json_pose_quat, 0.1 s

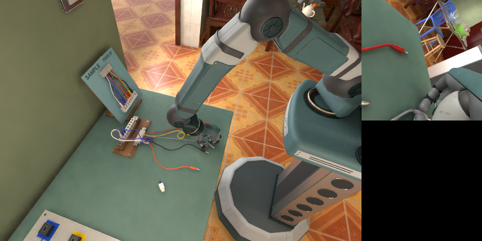R 363 171 -3, -23 16 -96, -66 -75 4, 0, tips 18 35 105, 19 56 107, 6 43 65. Base. Camera 291 617 704, 26 -57 -78, -91 -43 1
{"arm": {"position": [0.363, 0.171, -0.003], "rotation": [0.033, -0.926, 0.352, 0.136], "gripper": 0.000, "thumb": [0.018, 0.035, 0.105], "index": [0.019, 0.056, 0.107], "middle": [0.006, 0.043, 0.065]}, "base": [0.000, 0.000, 0.000]}

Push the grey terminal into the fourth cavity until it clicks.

{"arm": {"position": [0.364, 0.172, 0.002], "rotation": [0.033, -0.925, 0.352, 0.137], "thumb": [0.019, 0.043, 0.102], "index": [0.020, 0.048, 0.103], "middle": [0.006, 0.044, 0.063]}}
